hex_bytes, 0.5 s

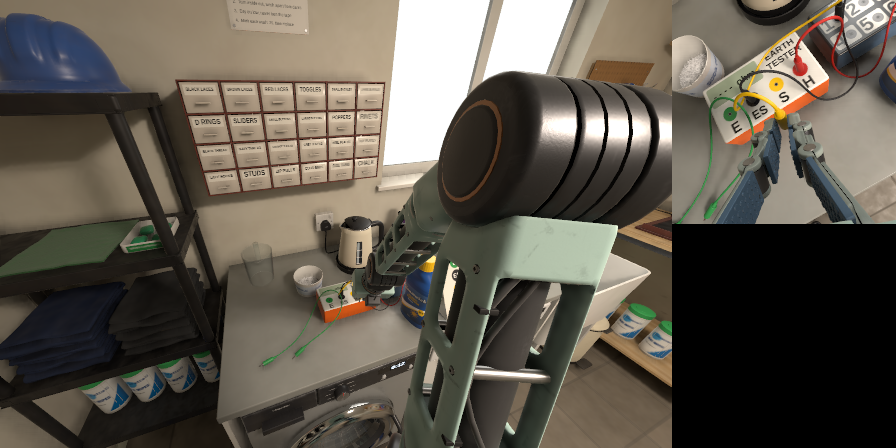R 78 550 520, -8 84 54, 100 7 4, 11. Base. Camera 1605, 0 49 87, 100 0 0

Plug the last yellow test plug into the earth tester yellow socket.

A127D8B7A821A25672FF7800800800
